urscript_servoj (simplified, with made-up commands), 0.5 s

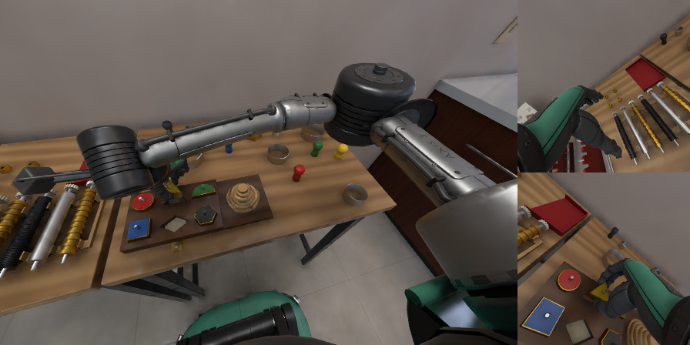R joints 102 10 -93 111 52 -94 100, 435 98 56, 1 0 -100, 100 0 1, 28, tips 15 24 124, 24 67 126, 6 67 126, -10 43 56, -22 42 51. L joints 115 105 -74 113 93 -81 9, 417 473 228, 0 0 -100, -100 0 0, 96, tips 15 12 123, 21 -106 124, 4 -106 125, -13 -107 122, -28 -104 102. Torso joints 179. Base. Camera 171 -23 397, 60 -21 -77, -26 -96 6
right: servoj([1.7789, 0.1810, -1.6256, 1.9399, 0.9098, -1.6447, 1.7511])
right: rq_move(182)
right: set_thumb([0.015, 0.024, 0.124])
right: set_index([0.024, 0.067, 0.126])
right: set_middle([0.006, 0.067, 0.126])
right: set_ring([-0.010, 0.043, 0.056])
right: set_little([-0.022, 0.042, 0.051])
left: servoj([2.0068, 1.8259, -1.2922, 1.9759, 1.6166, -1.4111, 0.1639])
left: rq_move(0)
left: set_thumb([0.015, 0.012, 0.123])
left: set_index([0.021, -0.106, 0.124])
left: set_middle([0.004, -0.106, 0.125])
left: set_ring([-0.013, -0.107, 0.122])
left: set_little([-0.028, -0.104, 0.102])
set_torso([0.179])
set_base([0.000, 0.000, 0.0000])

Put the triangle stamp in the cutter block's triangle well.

right: servoj([1.7536, 0.1861, -1.6475, 1.9374, 0.8841, -1.6199, 1.7510])
right: rq_move(221)
right: set_thumb([0.015, 0.038, 0.120])
right: set_index([0.022, 0.059, 0.124])
right: set_middle([0.006, 0.060, 0.123])
right: set_ring([-0.011, 0.044, 0.055])
right: set_little([-0.021, 0.041, 0.051])
set_base([0.000, 0.000, 0.0002])
